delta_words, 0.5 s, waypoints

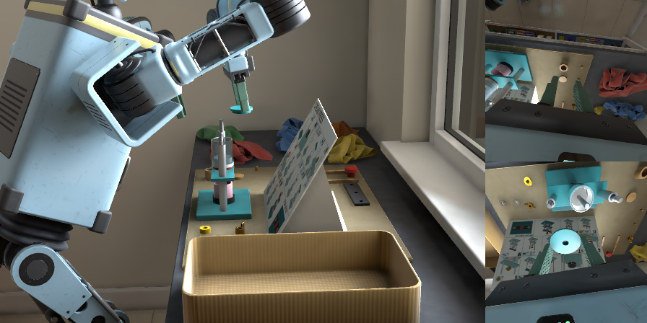R -10 356 1727, 17 99 2, -18 1 98, 54. L -190 439 2029, 26 97 -3, 11 0 99, 31. Base. Camera 654, -1 28 96, 100 3 0

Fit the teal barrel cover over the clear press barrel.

R left 52 down 19 away 43 cw 9 close 10 L right 0 tipaway 0 B500500500
